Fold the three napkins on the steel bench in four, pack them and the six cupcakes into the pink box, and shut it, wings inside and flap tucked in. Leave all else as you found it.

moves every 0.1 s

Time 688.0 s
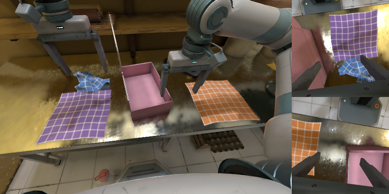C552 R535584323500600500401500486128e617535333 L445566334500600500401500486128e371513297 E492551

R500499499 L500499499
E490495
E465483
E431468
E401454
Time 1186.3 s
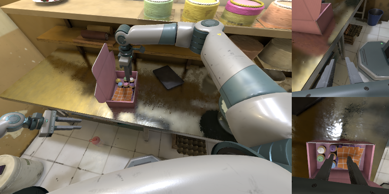C555 R474625378496600503483502401043e559550355 L403658310567570524534500406033e339572220 E488554

R506469472502511503500e518480499
R504470471502512503500
R502472471501513503497
R499474471501513503500
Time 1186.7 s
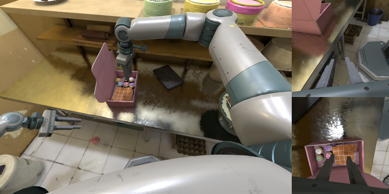C555 R475614369493600506469504405040e565542355 L403657311567570524534500406033e339572220 E488554

R496476471501514503500
R493477469502516503500
R490478467502517503500
R486477464503519503500
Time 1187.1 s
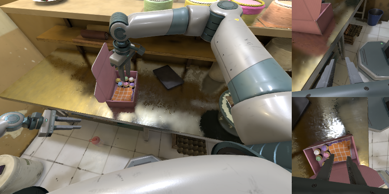C555 R473607359491599511452505413040e564537355 L403657311567570524534500406033e339572220 E488554

R484477463503520502497
R481477463503522502500e470476496
R480478464503522502500
R479480466504523503500
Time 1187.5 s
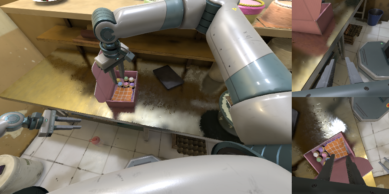C555 R466599347492598517431507428037e556529353 L403657311567570524534500406033e339572220 E488554

R479482467504522503500
R480485471503522503500
R480488475503522502497
R481491481503521503500
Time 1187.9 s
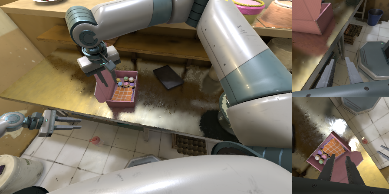C555 R459594337494597523415507448034e544523351 L403657311567570524534500406033e339572220 E488554

R481494486503519503500
R482498491503518503500
R481501495503518503500
R478505497503519503500
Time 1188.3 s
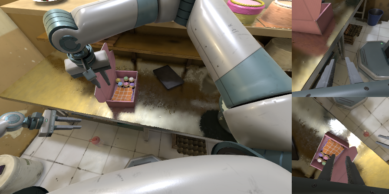C555 R452594334497596528405506468034e534521348 L403657311567570524534500406033e339572220 E488554

R476507498503519504497
R475508498504518504500
R476508499504517504500
R478508499503515503500
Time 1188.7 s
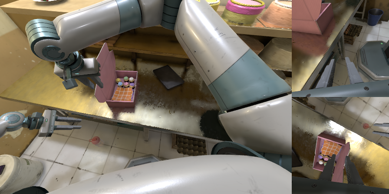C555 R443597334500595532401503489031e523522345 L403657311567570524534500406033e339572220 E488554

R480508500503514503500
R484507500502511503500
R488505499502509503500
R494502499
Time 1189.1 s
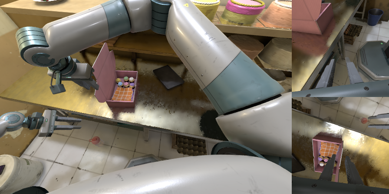C555 R438600334501594534400500503031e516524342 L403657311567570524534500406033e339572220 E488554

hold
hold
R501499499
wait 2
R501504501500500500497e497501499
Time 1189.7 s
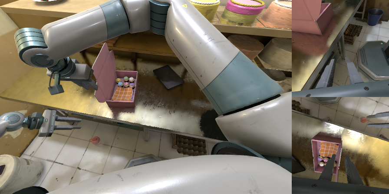C555 R437600334501594534400500504031e515524342 L403657311567570524534500406033e339572220 E488554

R501509503500500500496
R502515505500500500497
R502519506500500500496
R502519507
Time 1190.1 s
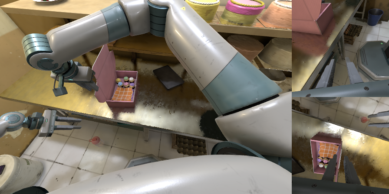C555 R437604336501594534400500504023e515526342 L403658311567570524534500406033e339572220 E488554

R502518506500500500496
R502516505
R501514504500500500496
R501512504
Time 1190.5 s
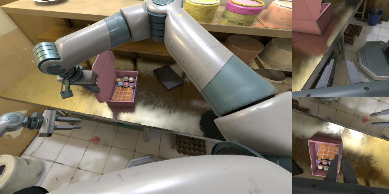C555 R437610338501594534400500504015e515530343 L403658311567570524534500406033e339572220 E488554

R501511504501500500496
R502509503
R502506502
R502503500
